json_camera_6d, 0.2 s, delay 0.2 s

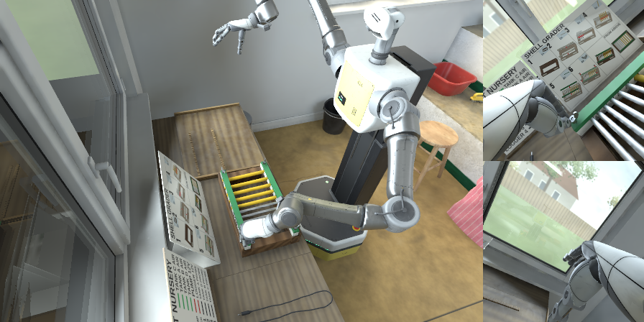R -62 -520 1323, -42 70 57, -90 -22 -39, 104, tips 9 -10 133, 25 112 135, 7 113 135, -11 113 131. L 22 296 1069, -14 70 70, 99 2 17, 0, tips 18 -44 133, 18 -56 135, 7 -48 68, -11 -47 60. Base. Camera 1101, 0 -69 -73
{"right": {"position": [-0.062, -0.520, 1.323], "rotation": [0.150, 0.676, -0.722, -0.896, -0.217, -0.389], "gripper": 0.104, "thumb": [0.009, -0.010, 0.133], "index": [0.025, 0.112, 0.135], "middle": [0.007, 0.113, 0.135], "ring": [-0.011, 0.113, 0.131]}, "left": {"position": [0.022, 0.296, 1.069], "rotation": [-0.101, -0.718, 0.689, 0.985, 0.023, 0.168], "gripper": 0.000, "thumb": [0.018, -0.044, 0.133], "index": [0.018, -0.056, 0.135], "middle": [0.007, -0.048, 0.068], "ring": [-0.011, -0.047, 0.060]}, "base": [0.000, 0.000, 0.000]}

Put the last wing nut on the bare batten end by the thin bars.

{"right": {"position": [-0.062, -0.519, 1.323], "rotation": [0.150, 0.674, -0.723, -0.896, -0.217, -0.388], "gripper": 0.104, "thumb": [0.009, -0.010, 0.133], "index": [0.025, 0.112, 0.135], "middle": [0.007, 0.113, 0.135], "ring": [-0.011, 0.113, 0.131]}, "left": {"position": [0.022, 0.297, 1.071], "rotation": [-0.100, -0.717, 0.690, 0.986, 0.023, 0.168], "gripper": 0.000, "thumb": [0.018, -0.043, 0.133], "index": [0.018, -0.058, 0.135], "middle": [0.007, -0.048, 0.069], "ring": [-0.011, -0.046, 0.060]}, "base": [0.000, 0.000, 0.000]}
